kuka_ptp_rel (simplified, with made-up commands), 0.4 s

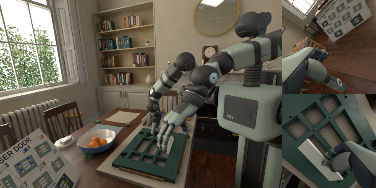R joints 137 -10 -32 117 -37 -33 48, 376 -243 97, -50 53 -68, 42 -54 -73, 0, tips 13 34 104, 20 45 105, 5 45 105, -8 36 47. L joints 157 0 30 95 29 -25 3, 554 71 303, 0 0 -100, -100 0 0, 81, tips 13 10 103, 18 -89 104, 3 -89 105, -11 -90 102. Torso joints 643. Base. Camera 802 386 539, -42 -88 -23, -90 44 -6

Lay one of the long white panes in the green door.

R: PTP_REL {A1 -0.53, A2 -0.69, A3 -0.05, A4 0.95, A5 0.71, A6 3.04, A7 -1.04}
